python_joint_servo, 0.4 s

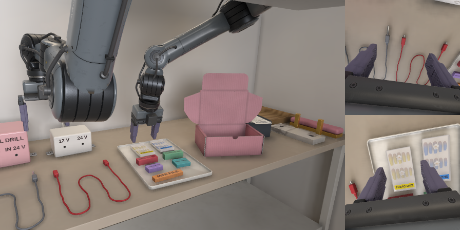R joints 70 3 -111 65 -53 -27 -26, 541 -9 66, 34 -2 -94, -7 -100 0, 67. L joints 21 5 -3 84 25 -106 155, 542 295 155, 0 0 -100, -4 -100 0, 94. Torso joints 704. Base. Camera -241 382 380, 81 -53 -26, -54 -84 3
right.servo_j([1.214, 0.061, -1.941, 1.131, -0.920, -0.478, -0.457])
right.gripper.move(0.067)
left.servo_j([0.367, 0.095, -0.057, 1.459, 0.429, -1.842, 2.707])
left.gripper.move(0.094)
torso.move(0.704)
base.move(0.000, 0.000, 0.000)

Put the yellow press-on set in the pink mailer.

right.servo_j([1.145, 0.007, -1.980, 1.002, -0.829, -0.459, -0.524])
right.gripper.move(0.072)
left.servo_j([0.367, 0.094, -0.057, 1.458, 0.429, -1.842, 2.707])
